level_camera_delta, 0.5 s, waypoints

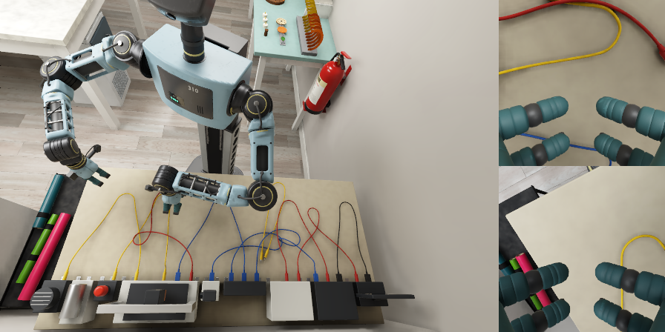R -491 882 365, 0 100 1, 91 0 -41, 20, tips 19 -18 109, 19 18 109, -19 18 109, -19 -18 109. L -176 900 291, 0 100 0, 9 0 100, 21, tips 19 19 109, 19 -18 109, -19 -18 109, -19 19 109. Base. Camera 984, 11 88 46, 99 -13 0

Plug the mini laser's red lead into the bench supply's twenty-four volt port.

R500500500500500500501t500500500i500501500m500500500r500500501 L462501604501420499499t500501500i500500500m500499499r500500500 B500500500
